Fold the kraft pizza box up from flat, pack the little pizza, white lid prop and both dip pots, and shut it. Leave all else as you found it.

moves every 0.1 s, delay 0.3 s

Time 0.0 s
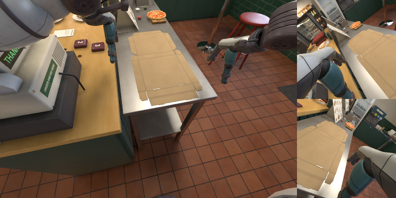C556 R577592351500600500489500599119t521486652i530630654m506630655e658489255 L465577363500600500510500401119t521513652i530370654m506370654e362539289 E494555

hold
R500496500e503503498 L500496500e502510501
R500487500501500500500e507503496 L500486500501500500500e507524502
R500477501e508497495 L501476500e512528502
R500470501501500500500e506488495 L500470500e516523501
R500470500e503482496 L500471499e519519501
R500474499e501479497 L500476500500500501500e520518499
R500500500e501500498 L499502500500500500500
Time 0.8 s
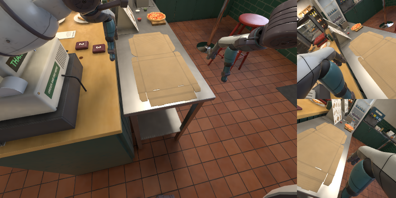C556 R577591354500600501489499599119t521486652i530630654m506630655e660495255 L465575365500600501510501401119t521513652i530370654m506370654e365552292 E494555

R500482504e501494490 L500496502500500500500
hold
hold
hold
E498500
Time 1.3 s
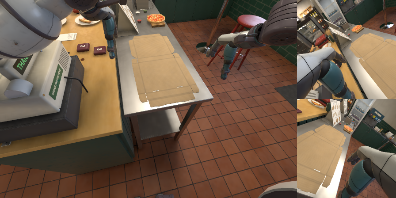C556 R577590355500600502489498599119t521486652i530630654m506630654e661495256 L464574366501600501510501401119t521514652i530370654m506370654e367557293 E494555

E484499
E457498
E423496
E389494
E363492
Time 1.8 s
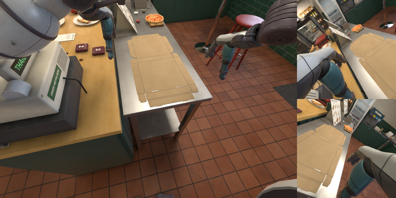C555 R573591357500600501486499599119t521486652i530630654m506630654e660495260 L461574365500600501513501401119t521514652i530370654m506370654e365557289 E492555

E348492
E347492
E359492
E383493
E417495
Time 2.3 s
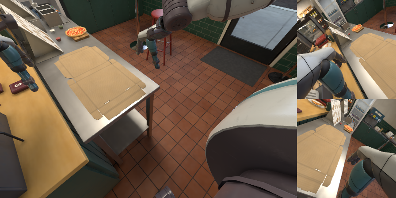C554 R488591375499600501433499574119t521486652i530630654m506630654e614496344 L390575318500600501567501425119t521514652i530370654m506370654e354557202 E458553

hold
hold
hold
hold
hold
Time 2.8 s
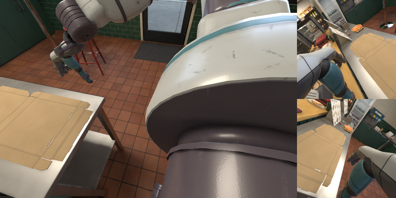C552 R418592350499600501405499532119t521486652i530630654m506630654e544497384 L360576253499600501594501467119t521514652i530370654m506370654e385558134 E429552

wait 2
E504500
E519499
E542496
E571493
E599490
E626488
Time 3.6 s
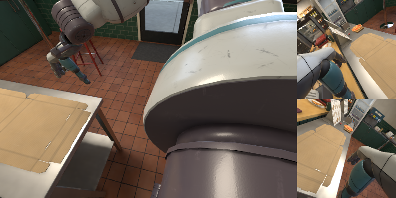C552 R417592349499600501405499532119t521486652i530630654m506630654e543497384 L360576252499600501595501468119t521514652i530370654m506370654e386558133 E429552

E648486
E666484
E677483
E683483
E682483
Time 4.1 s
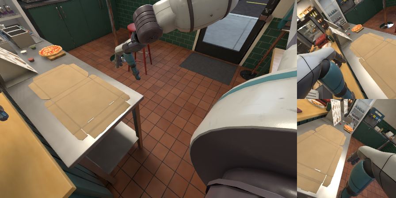C549 R487593374499600501432499574119t521486652i530630654m506630654e613498344 L390577317500600501567501426119t521514652i530370654m506370654e354559200 E458549

E676483
E663484
E645486
E622489
E595491
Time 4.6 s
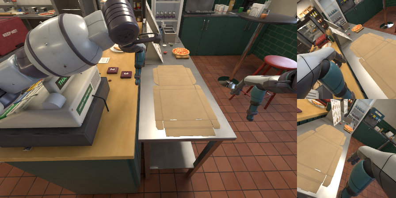C544 R609595326501600501517499598119t521486652i530630654m506630654e662500208 L504579369501600501482501402119t521514652i530370654m506370654e390561326 E510544

E564494
hold
hold
hold
hold
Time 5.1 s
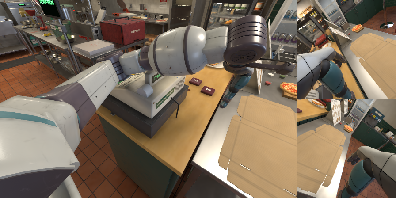C541 R647597244501600501571499570119t521486652i530630654m506630654e621501117 L587580339501600500428501430119t521514652i530370654m506370654e469563371 E546540

hold
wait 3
Le496486502
Le493475504
Le491469505
Le492472504
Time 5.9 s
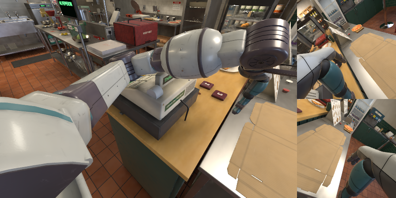C540 R648597236501600501575499566119t521486652i530630654m506630654e615502110 L593580335501600500425501434119t521514652i530370654m506370654e477563372 E549540

Le493471503
Le494471502
L500500500e492470502
Le493472501
hold
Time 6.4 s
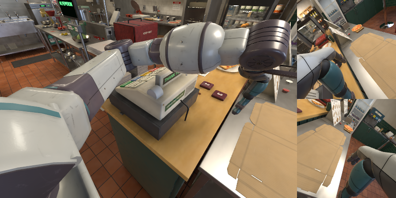C540 R648597236501600501575499566119t521486652i530630654m506630654e615502110 L593581335501600500425501434119t521514652i530370654m506370654e474550374 E549540

hold
hold
hold
E494500
R500500500 E474501
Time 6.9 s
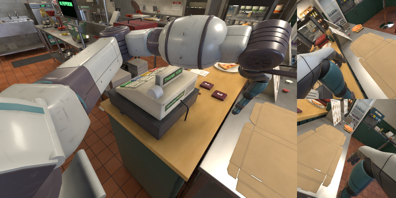C540 R648597236501600501575499566119t521486652i530630654m506630654e616502111 L593581335501600500425501434119t521514652i530370654m506370654e472540374 E549540

E443502
E407504
E376505
E357506
E351506
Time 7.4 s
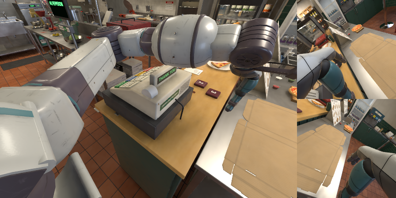C541 R647597248501600501570499572119t521486652i530630654m506630654e624502120 L584581341501600500430501429119t521514652i530370654m506370654e460540372 E544540

E360505
E382504
E416503
hold
hold
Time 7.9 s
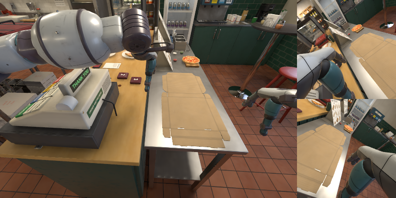C542 R600596335501600501509499600119t521486652i530630654m506630654e663501221 L493580368501600501490501400119t521514652i530370654m506370654e377539314 E505542

hold
hold
hold
hold
hold
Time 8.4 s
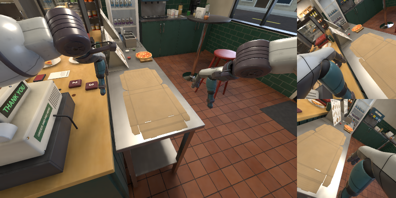C543 R565596359500600501480499598119t521486652i530630654m506630654e657501268 L452580360500600501519501402119t521514652i530370654m506370654e357539275 E489542

hold
B500499501
B500497502
B500495503
B499493504
B499491505
B499489506
B499487506
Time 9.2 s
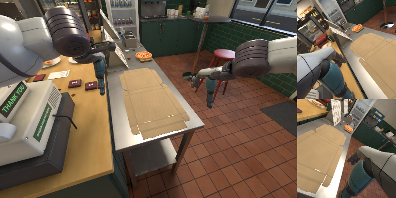C543 R565596359500600501480499598119t521486652i530630654m506630654e657501268 L452580360500600501519501402119t521514652i530370654m506370654e357539275 E489542

B499486507
B499484509
B499483510
B498481511
B498479512
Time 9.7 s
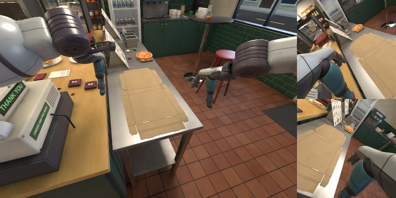C543 R564596359500600501480499598119t521486652i530630654m506630654e657501268 L452580360500600501519501402119t521514652i530370654m506370654e356539275 E489542

B498477513
B498476513
B498474514
B498473515
B498471516
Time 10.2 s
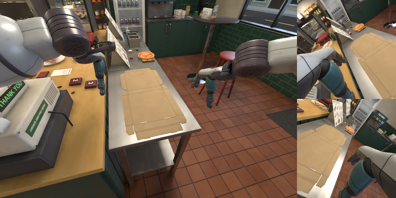C543 R565596359500600502480499598119t521486652i530630654m506630654e658501268 L452580360500600501519501402119t521514652i530370654m506370654e357539275 E489542

B498470517
B498468518
B498467518
B497466519
B497465520
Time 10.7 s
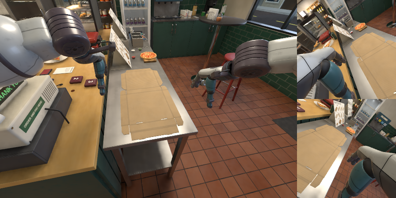C543 R565596359500600501480499598119t521486652i530630654m506630654e656501267 L452580360500600501519501402119t521514652i530370654m506370654e356539275 E489542

B497464520
B498463520
B497462521
B497461522
B497460523
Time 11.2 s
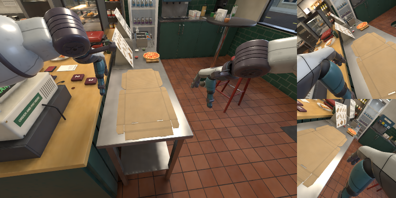C543 R565596359500600501480499598119t521486652i530630654m506630654e656501267 L452580360500600501519501402119t521514652i530370654m506370654e356539275 E489542

B498459523
B497458523
B497457523
B497457524
B497457525
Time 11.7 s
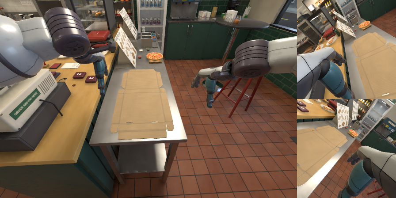C543 R564596359500600502480499598119t521486652i530630654m506630654e656501267 L452580360500600501519501402119t521514652i530370654m506370654e355539276 E489542

B497457525
B497456524
B497455524
B497455525
B497455525
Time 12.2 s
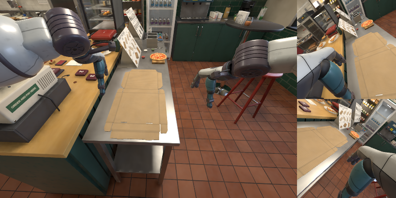C543 R564596359500600501480499598119t521486652i530630654m506630654e656501267 L452580360500600501519501402119t521514652i530370654m506370654e355539276 E489542

B497455525
B497455525
B497456525
B497456525
B497456524
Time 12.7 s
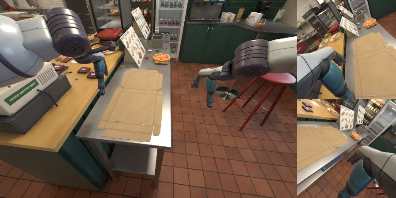C543 R564596359500600501480499598119t521486652i530630654m506630654e656501267 L452580360500600501519501402119t521514652i530370654m506370654e355539276 E489542

B497456524
B497457524
B497457524
B497458524
B497458523
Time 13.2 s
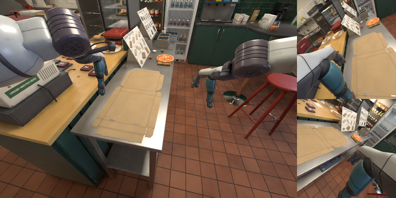C543 R564596359500600501480499598119t521486652i530630654m506630654e656500267 L452580360500600501519501402119t521514652i530370654m506370654e355539276 E489542

B498459523
B498460522
B497461522
B497462521
B497463521
